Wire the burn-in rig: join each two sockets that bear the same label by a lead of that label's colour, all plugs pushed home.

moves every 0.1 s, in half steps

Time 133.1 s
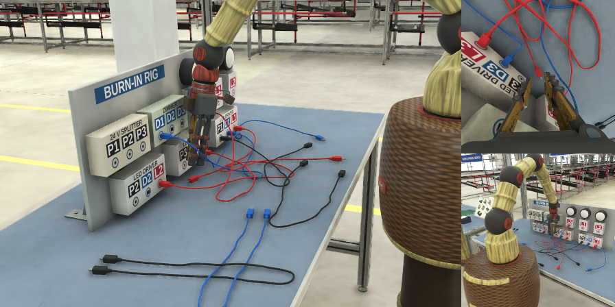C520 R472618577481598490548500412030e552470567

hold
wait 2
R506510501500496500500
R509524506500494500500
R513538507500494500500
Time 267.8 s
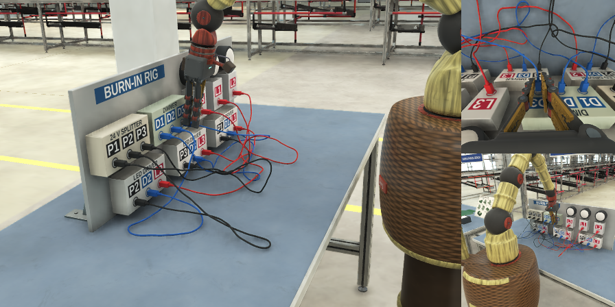C520 R473594584482598508464500407014e560452562

R486494507
R482494508501500504500
R479494510501500506500
R479492510503502507500
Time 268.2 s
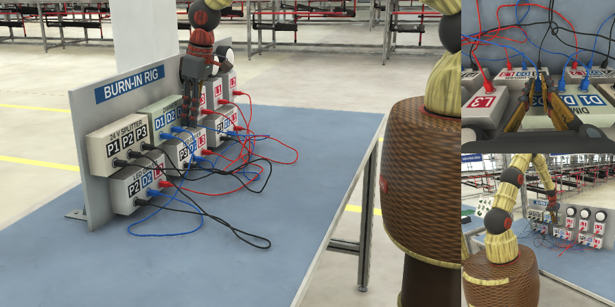C520 R472594584482598507464500407014e559453563

R479492512502502509500
R475492513
R470492514502500509500
R466492515504500509500
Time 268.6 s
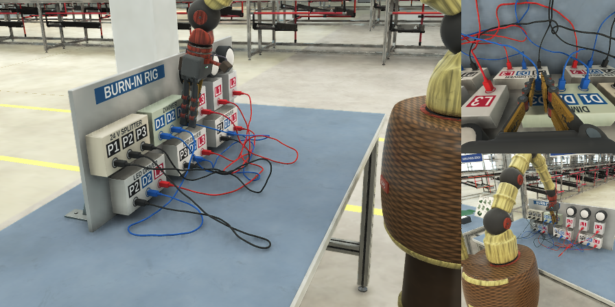C520 R471594585481598507464500407014e558454563

R464492516
R461492518
R500500502500500500500
hold
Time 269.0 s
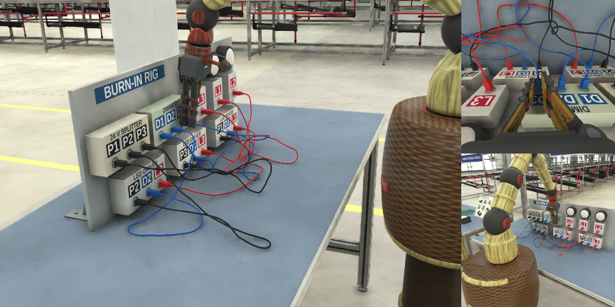C520 R471594585483598507464500407014e557455563

hold
R499498504
hold
hold
R504496501500500500500
